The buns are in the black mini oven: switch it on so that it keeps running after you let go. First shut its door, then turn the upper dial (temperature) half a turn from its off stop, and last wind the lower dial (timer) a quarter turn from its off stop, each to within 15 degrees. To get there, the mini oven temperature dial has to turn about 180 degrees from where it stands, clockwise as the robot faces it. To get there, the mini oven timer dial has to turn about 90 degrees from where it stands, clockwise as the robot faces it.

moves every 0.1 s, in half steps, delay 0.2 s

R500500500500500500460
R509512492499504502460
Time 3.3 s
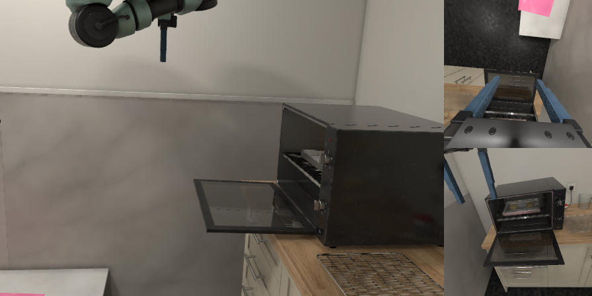C513 R453513614500600500485500599080e486466548

R524528483497510503460
R541546471495518506460
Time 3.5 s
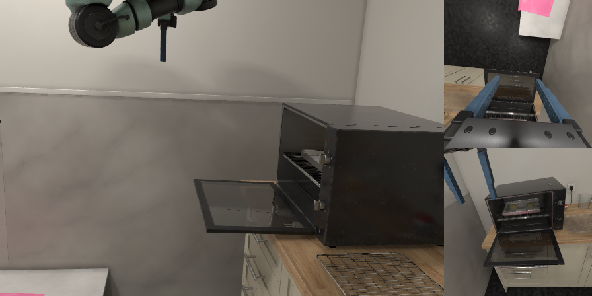C513 R455515613499600499487500599057e486466547

R553564460494524508460
R559574455492530507465
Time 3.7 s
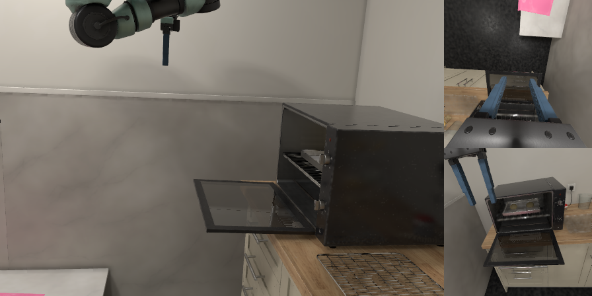C513 R460521609496600498495502600028e490469544

R560576454491534508500
R558574454491534508500
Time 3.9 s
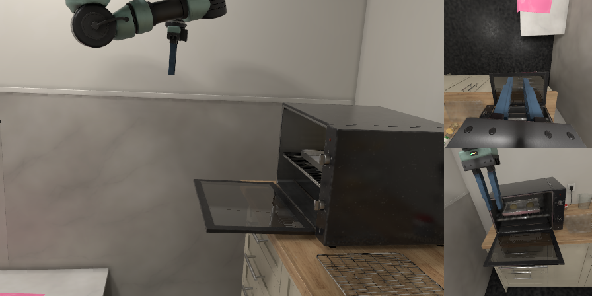C513 R467530604493600495507506600000e494473538

R555574454492534507500
R556576453492534504500
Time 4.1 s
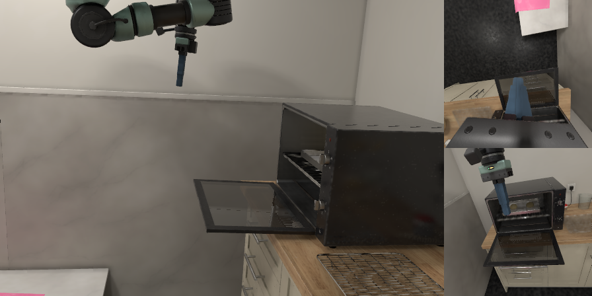C513 R471536600490599493517508598000e498478532

R556578453495534503500
R555576454496534502500
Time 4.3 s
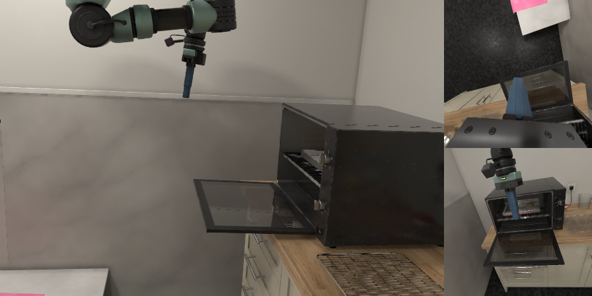C513 R479547594487599492533512594000e500482526

R553576453496534502500
R552578452499534502500
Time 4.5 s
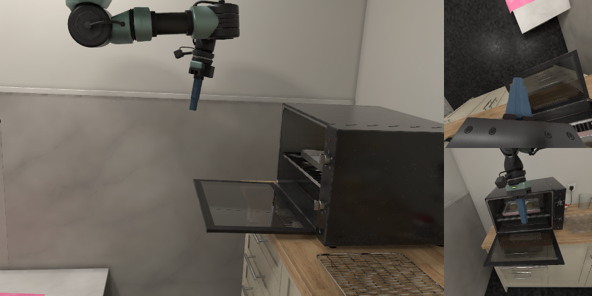C513 R484553590485599492542514590000e502487520

R550578453500534503500
R549578452503534503500
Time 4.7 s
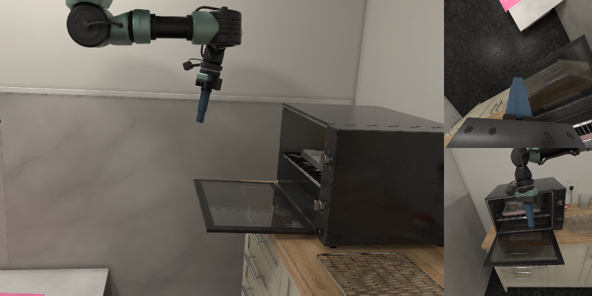C513 R490562585483598493553515583000e503491514

R549580452506534502500
R546580452507532503500
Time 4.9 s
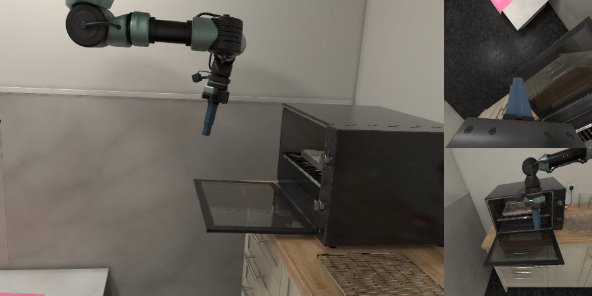C513 R496573578481598498566515574000e503496507

R546580452507532503500
R545580451510532503500
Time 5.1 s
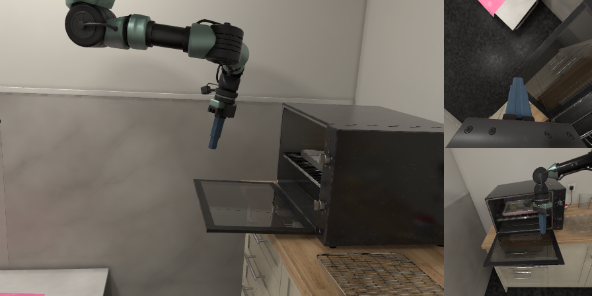C513 R500580574479598502573514567000e502501500

R542580451513532503500
R542580451516530503500
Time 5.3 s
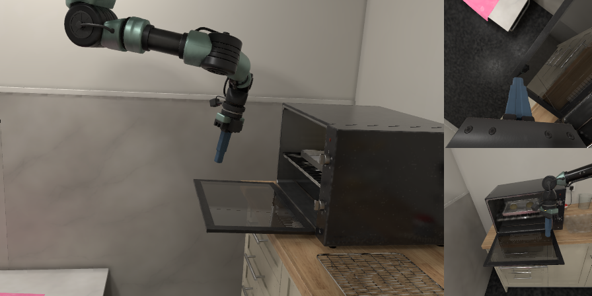C513 R506591567478597510582512556000e500506493

R539580452517530501500
R537582450519530502500
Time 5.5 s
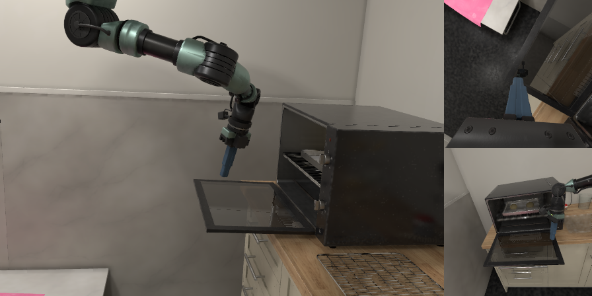C513 R511600562479596519588510546000e497512486

R537582450522528502500
R536580452523528500500
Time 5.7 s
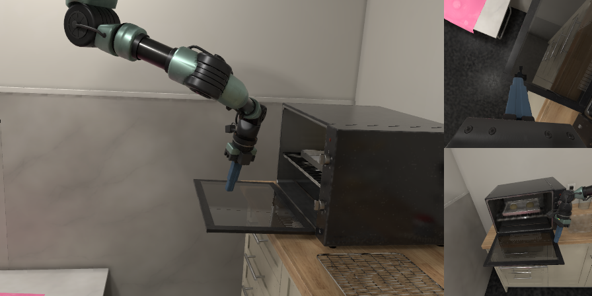C513 R514607557480595526592509539000e493518480

R532580454526526500500
R528580459527526499500
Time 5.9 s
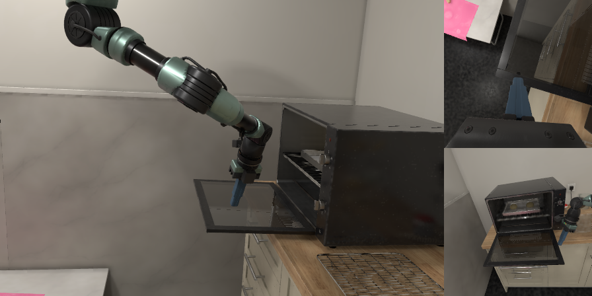C513 R519618551484591539596506527000e487525475

R528580466527526496500
R524576486528524494500
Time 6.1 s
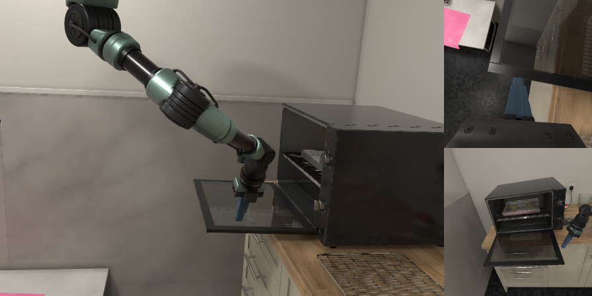C513 R521625547487587547598504521000e481533473

R520570511526522493500
R510554536523520493500
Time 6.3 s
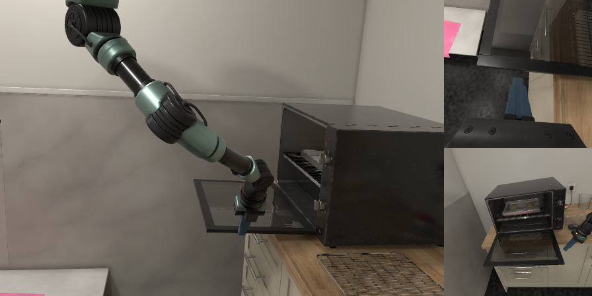C513 R524634545493582557599500511000e475541475

R500532554523520493500
R497514554520518491500
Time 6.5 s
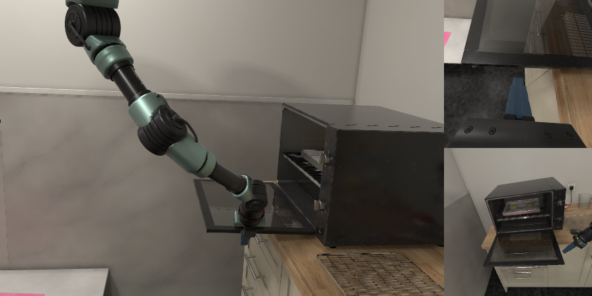C513 R525641551502574567600497501000e471547480

R496504543515512491500
R497498526509508495500
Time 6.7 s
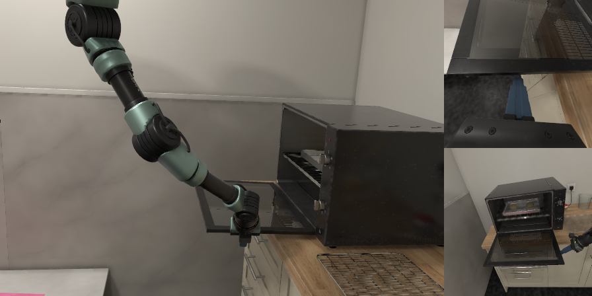C513 R525642555507570571600494496000e467552483

R498498512
hold
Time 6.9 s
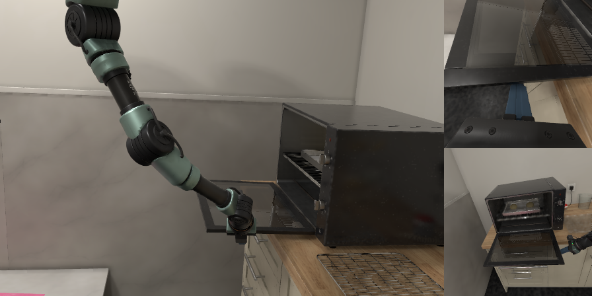C513 R525642558511567573599492492000e465553484

hold
R497480503507498501500
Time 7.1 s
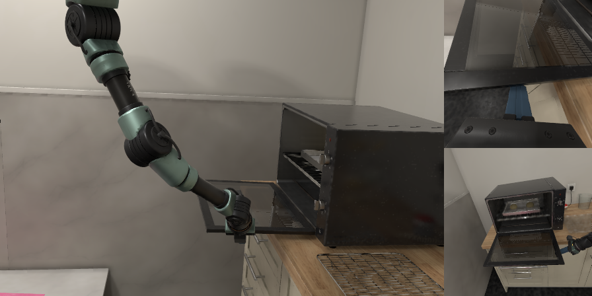C513 R525642558511567573599492492000e464553483

R497456503514496501500
R499436502522496502500
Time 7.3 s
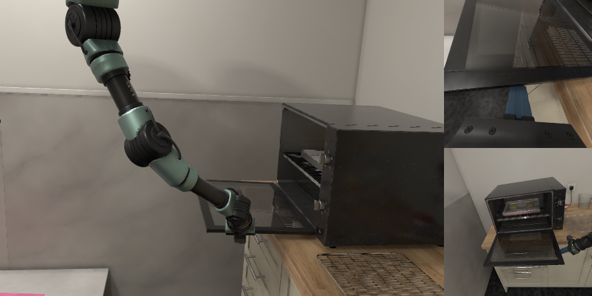C513 R524639559510564576599492493000e464553483

R502422501527496501500
R509412502533498501500
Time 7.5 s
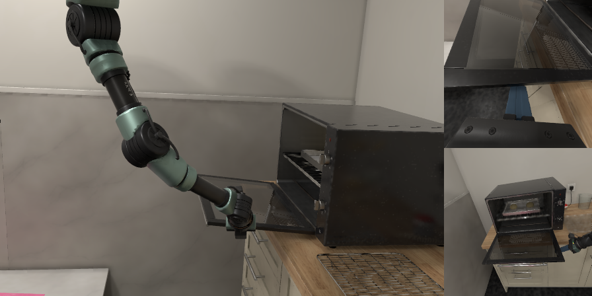C513 R524631559509557582600494494000e462553480

R517406504536500503500
R530400504535506505500
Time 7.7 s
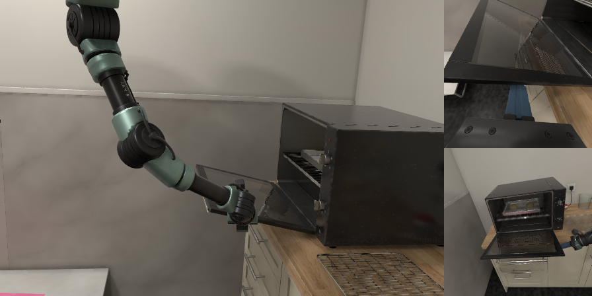C513 R525624559508549587600495494000e461553478

R542398505533510504500
R555402506530518504500
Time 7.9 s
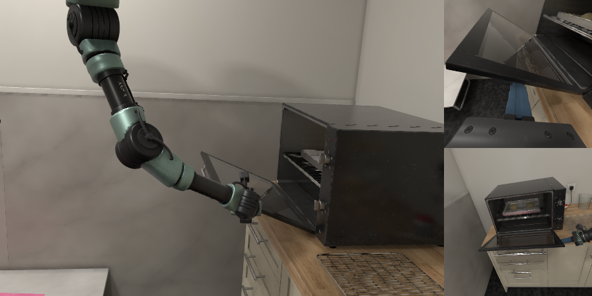C513 R530610560510534593599498490000e460553478

R565408509527524504500
R572418509522528505500
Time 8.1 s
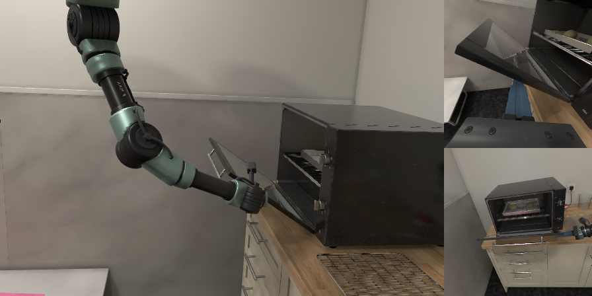C513 R536599561517524596598501483000e460553478

R576428510517532504500
R576442510513534503500
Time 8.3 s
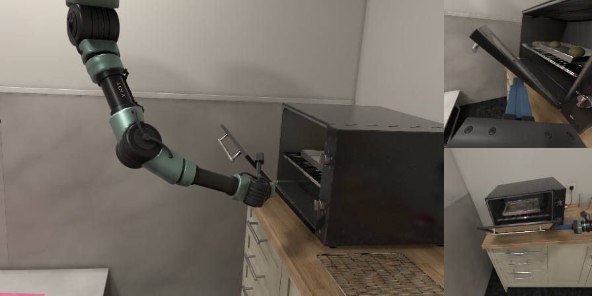C513 R542593562524519595597504475000e460553478

R575454509509536505500
R572466509506538505500
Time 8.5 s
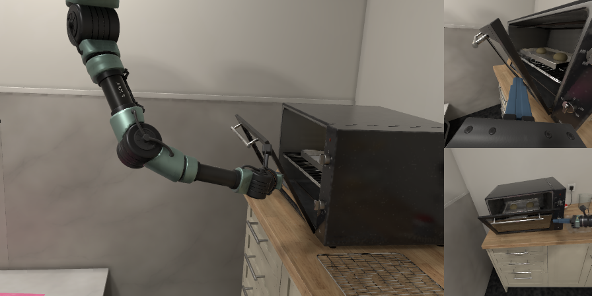C513 R553585563539514591591508460000e460554479

R569474510505538504500
R564480510502536504500
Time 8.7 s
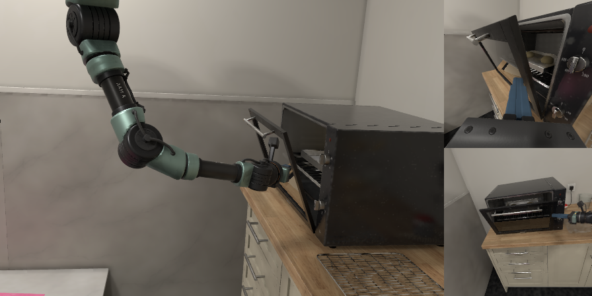C513 R559582564548513587586510450000e461554480

R561486508501534506500
R553492507499532504500
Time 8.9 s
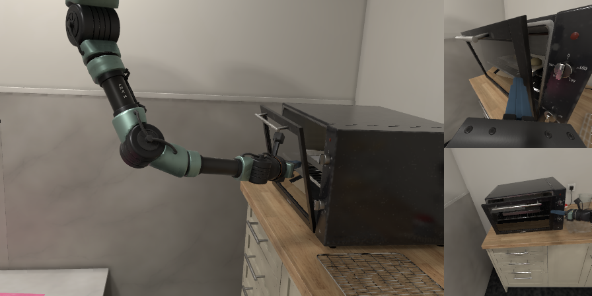C513 R568579565562513577576512437000e462554482

R543496507499528504500
R526498506500518503500
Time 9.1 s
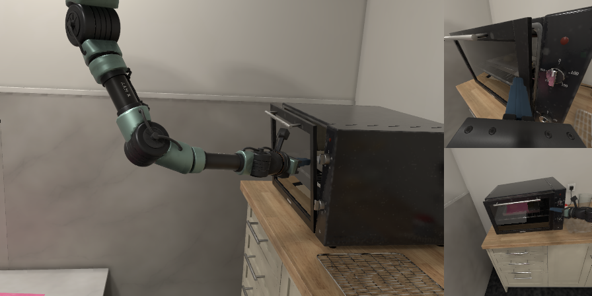C513 R572578566569515571570513430000e465553483

R513500503499510502500
R504500501
